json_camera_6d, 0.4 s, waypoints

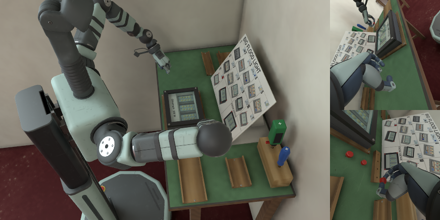R 214 134 1203, 22 68 70, 53 -68 51, 6, tips 14 25 90, 15 51 92, 5 37 56, -8 35 50. L 1 -200 1483, 27 55 79, -59 -55 59, 20, tips 14 -17 90, 14 -62 91, 5 -37 62, -8 -34 56. Base. Camera 1869, -8 -63 -77
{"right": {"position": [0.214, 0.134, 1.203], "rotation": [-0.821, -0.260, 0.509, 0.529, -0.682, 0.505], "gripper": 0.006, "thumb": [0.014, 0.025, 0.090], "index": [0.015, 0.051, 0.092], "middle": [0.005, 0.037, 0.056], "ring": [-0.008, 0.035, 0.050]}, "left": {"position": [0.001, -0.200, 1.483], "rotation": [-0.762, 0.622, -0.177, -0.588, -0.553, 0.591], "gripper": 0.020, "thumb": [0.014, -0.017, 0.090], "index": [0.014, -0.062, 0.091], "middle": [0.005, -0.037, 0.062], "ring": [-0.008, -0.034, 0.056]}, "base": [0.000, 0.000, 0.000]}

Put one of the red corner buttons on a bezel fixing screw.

{"right": {"position": [0.180, 0.056, 1.255], "rotation": [-0.717, -0.376, 0.587, 0.669, -0.606, 0.430], "gripper": 0.000, "thumb": [0.015, 0.027, 0.089], "index": [0.016, 0.047, 0.091], "middle": [0.005, 0.037, 0.056], "ring": [-0.008, 0.035, 0.050]}, "left": {"position": [0.000, -0.200, 1.484], "rotation": [-0.762, 0.622, -0.177, -0.588, -0.552, 0.591], "gripper": 0.020, "thumb": [0.014, -0.018, 0.090], "index": [0.014, -0.062, 0.091], "middle": [0.005, -0.037, 0.062], "ring": [-0.008, -0.034, 0.055]}, "base": [0.000, 0.000, 0.000]}
